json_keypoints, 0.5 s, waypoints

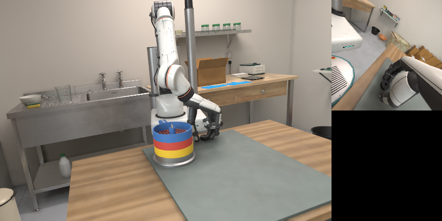R 436 108 30, -1 0 -100, -33 94 0, 41, tips 21 36 177, 34 98 178, 9 97 178, -14 57 93, -31 55 84. Base. Camera 1316 -67 379, -97 3 -25, 6 99 -8
{"arm": {"points": [436.7, 108.8, 150.2, 446.0, 79.6, 30.3, 425.7, 136.8, 30.2], "thumb": [21.2, 35.8, 176.7], "index": [33.8, 98.4, 178.3], "middle": [8.9, 97.3, 178.0], "ring": [-14.0, 56.7, 93.3], "little": [-30.6, 55.4, 84.2]}, "base": [0.0, 0.0, 0.000]}

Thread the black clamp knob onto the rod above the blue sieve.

{"arm": {"points": [434.4, 111.1, 148.6, 440.3, 91.9, 28.6, 426.9, 129.3, 28.6], "thumb": [22.1, 52.7, 173.3], "index": [32.8, 89.4, 176.8], "middle": [8.8, 86.3, 175.5], "ring": [-14.0, 57.0, 90.8], "little": [-29.6, 56.0, 81.7]}, "base": [-0.1, 0.1, 0.000]}
